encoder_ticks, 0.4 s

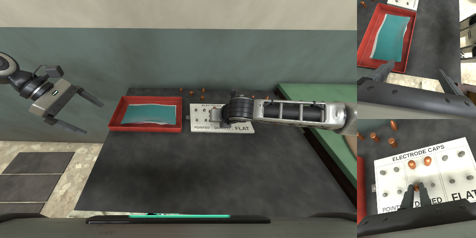R joints 70 50 -95 120 36 -72 83, 449 -177 31, 52 -1 -86, -3 -100 0, 15. L joints 91 83 -97 107 122 -73 -76, 369 295 145, -3 -57 -82, -100 6 0, 109. Torso joints 393. Base. Head 0 52. Camera 115 0 459, 61 0 -79, 0 -100 0
2839,2618,962,3418,2460,1223,2990,15,3080,2991,950,3269,3437,1214,1186,109,393,0,0,2048,2047,2641

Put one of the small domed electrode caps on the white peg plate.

2848,2622,969,3428,2472,1214,2985,30,3080,2991,950,3269,3437,1213,1186,109,393,0,0,2048,2046,2639
